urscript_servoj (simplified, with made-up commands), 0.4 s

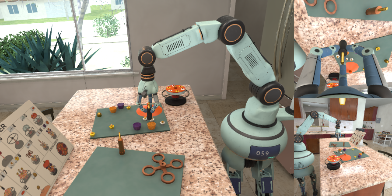R joints 84 31 78 6 69 43, 65 -565 1114, 0 -2 -100, -63 -77 1, 18, tips 0 -18 145, 14 8 144, -14 8 145. Torso joints 302. Base. Camera 962 -527 1590, -91 -4 -42, -2 100 -6
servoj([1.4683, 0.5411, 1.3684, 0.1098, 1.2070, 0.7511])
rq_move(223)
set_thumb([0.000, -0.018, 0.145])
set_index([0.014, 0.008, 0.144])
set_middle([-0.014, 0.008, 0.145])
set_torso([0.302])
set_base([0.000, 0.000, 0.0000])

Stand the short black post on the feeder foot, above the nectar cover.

servoj([1.6317, 0.4581, 1.5144, 0.1024, 1.1693, 0.0367])
rq_move(249)
set_thumb([0.000, -0.005, 0.139])
set_index([-0.001, 0.000, 0.135])
set_middle([0.001, 0.000, 0.135])
